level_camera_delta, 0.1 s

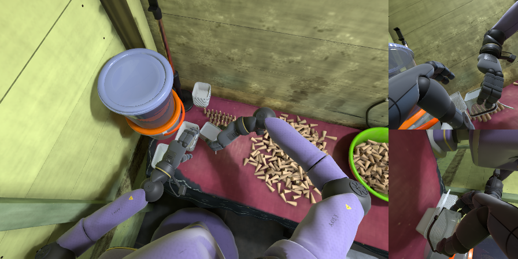R 26 728 246, -60 67 44, -59 0 -81, 56, tips 17 3 106, 26 75 107, 7 75 107. L -57 674 196, 47 70 53, -21 67 -71, 83, tips 17 11 104, 26 -92 107, 7 -92 107. Camera 856, -7 94 35, 100 7 0

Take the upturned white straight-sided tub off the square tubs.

R482521456500482500486t500505500i500496500m500498500 L500500500500500500500
